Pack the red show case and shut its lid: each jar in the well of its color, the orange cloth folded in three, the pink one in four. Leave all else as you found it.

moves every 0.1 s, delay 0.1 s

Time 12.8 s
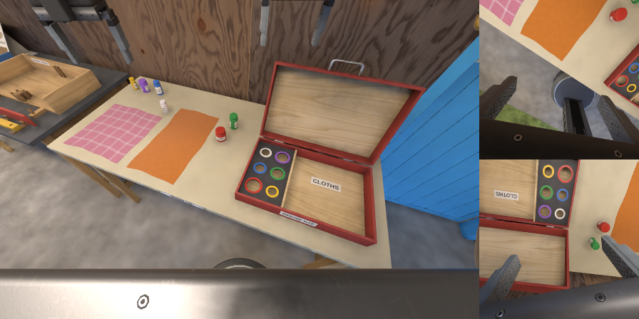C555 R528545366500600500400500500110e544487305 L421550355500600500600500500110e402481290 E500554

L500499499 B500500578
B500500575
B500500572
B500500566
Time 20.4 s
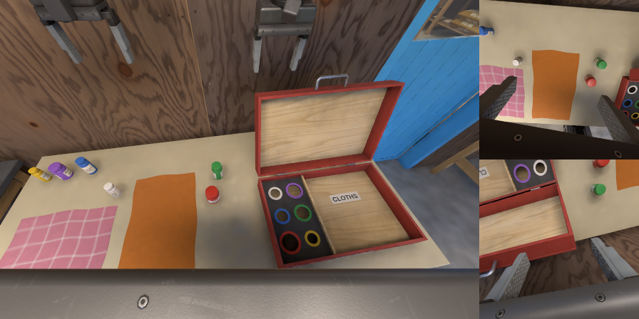C555 R518562358497600506402498482071e565489309 L422550355500600500600500500110e405481293 E500554

R470545480506486504500
R470546479505486503500
R471545479505486503500
R471546480505485503500
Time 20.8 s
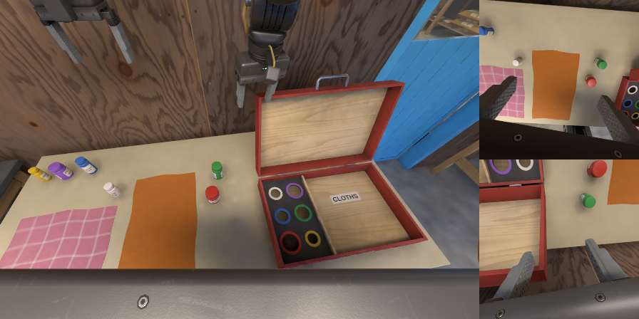C555 R506581350491599513407496463070e567498315 L422550355500600500600500500110e405481293 E500554

R470547484505485503500e487524515
R471548489505486503500e482526514
R473548493505486503500e482530514
R474549498505486503500e482536515
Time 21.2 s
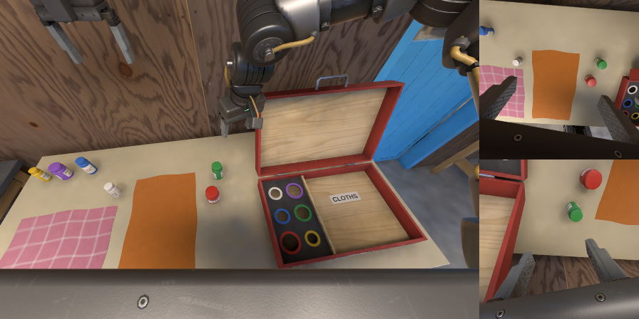C555 R494600344484597517417496444070e560510321 L422550355500600500600500500110e406481293 E500554

R475550503506486503500e481538514
R476551508506486503500e482539512
R476551509505486503500e481540510
R478547509505487503500
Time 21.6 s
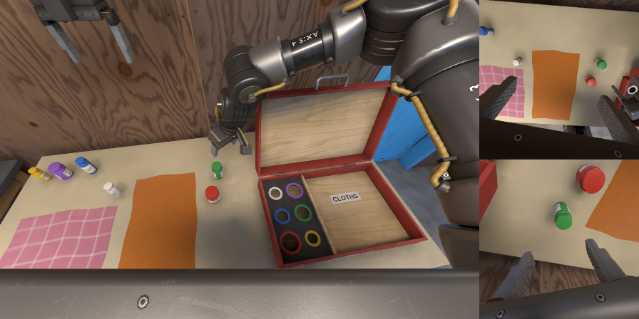C555 R484621345476595520430498428070e552525326 L422550355500600500600500500110e405481293 E500554

R481540509505489503500
R487528507504493502500
R492517504502495501500
R497508502
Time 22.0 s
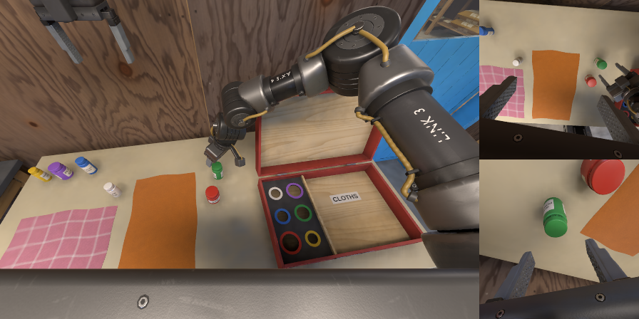C555 R477636348470593522441500419070e548537328 L422550355500600500600500500110e405481293 E500554

hold
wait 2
R500499500
hold
hold
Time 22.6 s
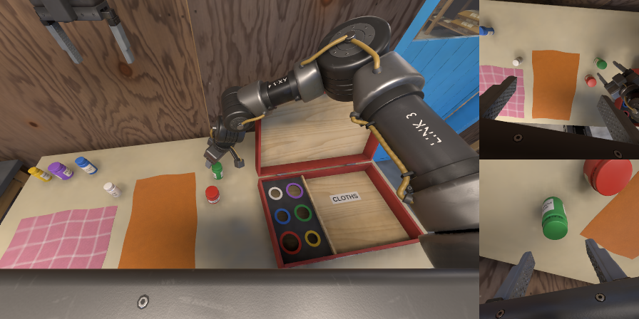C555 R476637348470593521442500419070e548538328 L422550355500600500600500500110e405481293 E500554

R500499500
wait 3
R502506499
R504514499
R505523499e501516502
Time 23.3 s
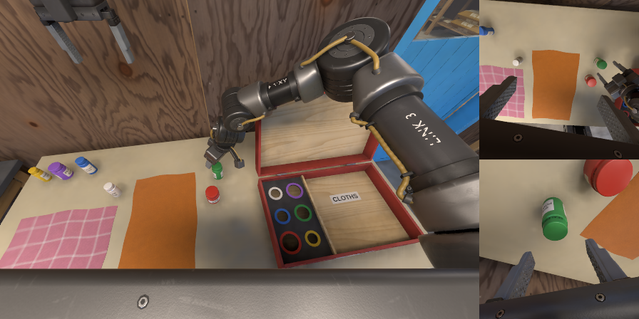C555 R477640348470593521442500418070e549539328 L422550355500600500600500500110e406481293 E500554

R504528499e502523502
R502526499e505528502
R501522499
R500513500
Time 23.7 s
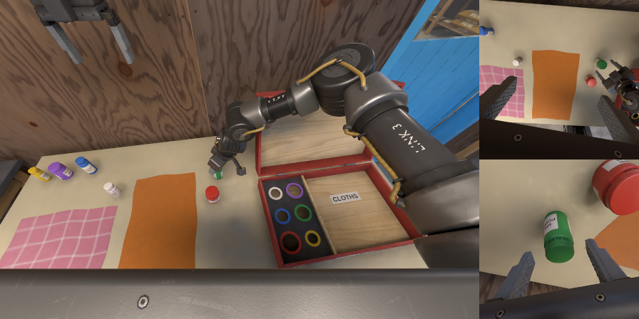C555 R478650348470593521442500419070e550549329 L422550355500600500600500500110e406481293 E500554

R500507499
hold
hold
R500500500500500500460
R501500500500500500460
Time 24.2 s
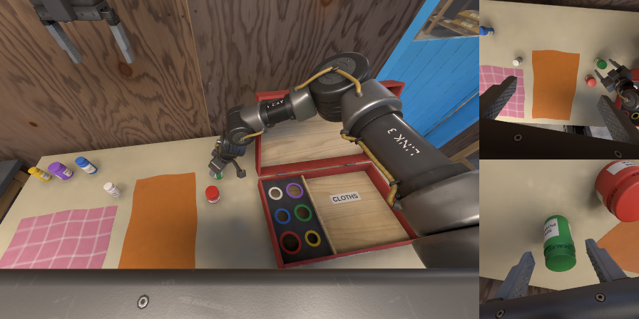C555 R478652348470593521442500419070e549551329 L422550355500600500600500500110e406481293 E500554

R501500500500500500460
hold
hold
R500500500500500500460
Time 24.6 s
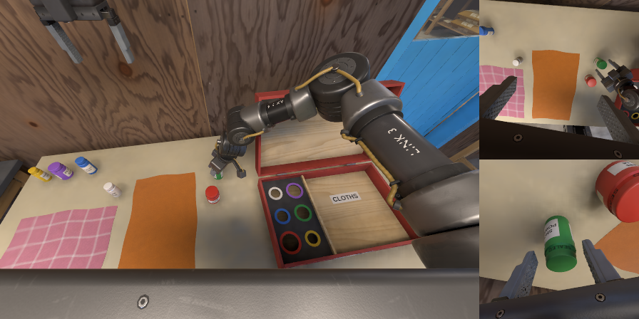C555 R478652348470593521442500419047e549551329 L422550355500600500600500500110e406481293 E500554

R500500500500500500460
R500500500500500500490
R500500500500500500490
R500499500500500500490
R500497500
R500489499
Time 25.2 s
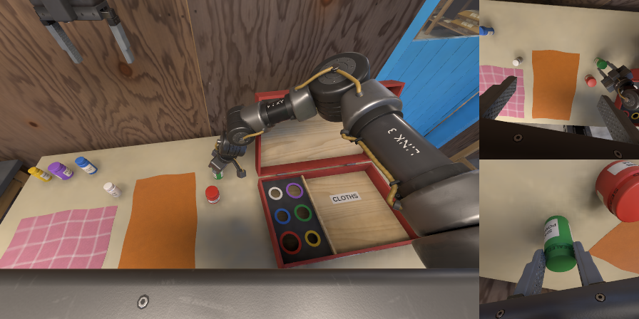C555 R478651348470593521442500419038e549551329 L422550355500600500600500500110e406481293 E500554

R500478499
R500464500e504470499
R500454500
R503452496500499500500
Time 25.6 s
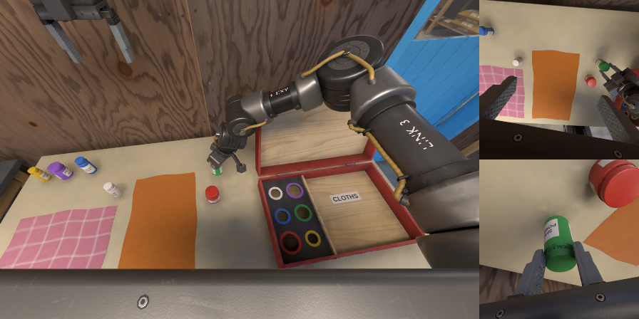C555 R478637348470593522442500419038e551539328 L422549355500600500600500500110e406481293 E500554

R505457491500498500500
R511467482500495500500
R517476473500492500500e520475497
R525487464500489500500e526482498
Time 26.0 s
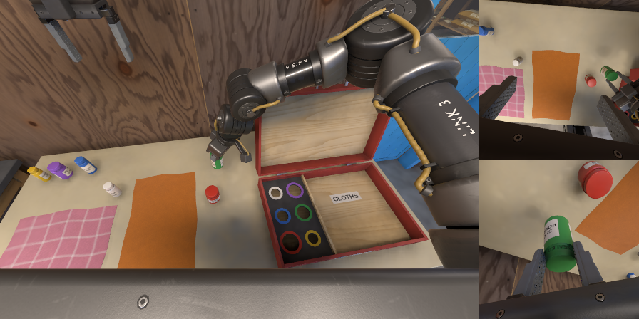C555 R482623341468593520447500415038e558528327 L422550355500600500600500500110e406481293 E500554

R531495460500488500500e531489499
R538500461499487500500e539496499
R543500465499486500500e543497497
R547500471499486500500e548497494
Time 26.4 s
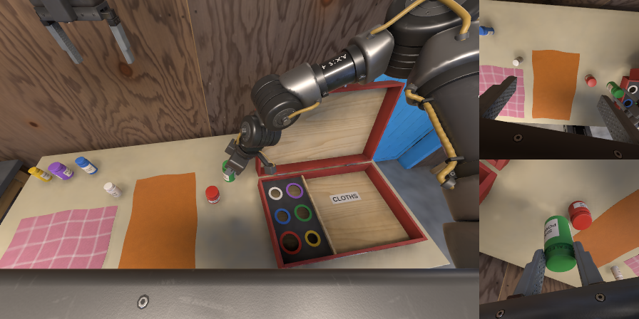C555 R497622326465593514464500407030e573525327 L422550355500600500600500500110e405481293 E500554

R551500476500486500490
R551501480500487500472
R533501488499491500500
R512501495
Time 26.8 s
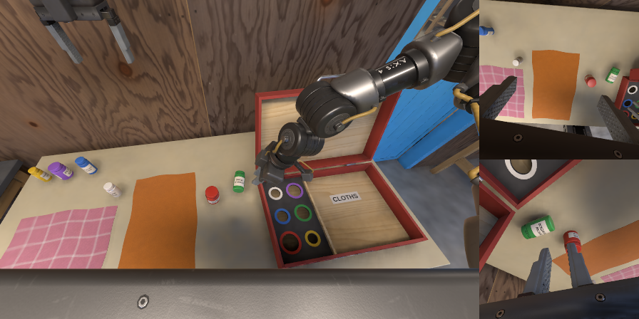C555 R515622318463592508480500402008e593526323 L422550355500600500600500500110e405481293 E500554

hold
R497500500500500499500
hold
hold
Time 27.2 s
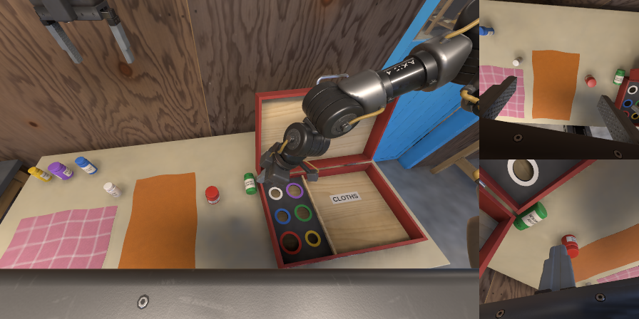C555 R515622317463593507481500402000e594526323 L422550355500600500600500500110e406481293 E500554

hold
R503501500501498499500 L506505499501502500500
R504502500502495498500 L511514498501505499500
R506504501504490496500 L519526495502510498500
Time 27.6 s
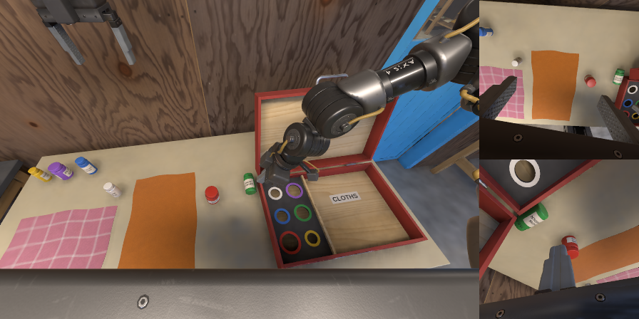C555 R516623317464593507484501401000e593526323 L424552355500600501600500497110e403482293 E500554

R509506502506486494500 L528536493503514497500
R512507502507484493500 L535542492503517497500
R514507502507483493500 L537544492503518497500
R515507502507483493500 L538544492504518496500e490526518
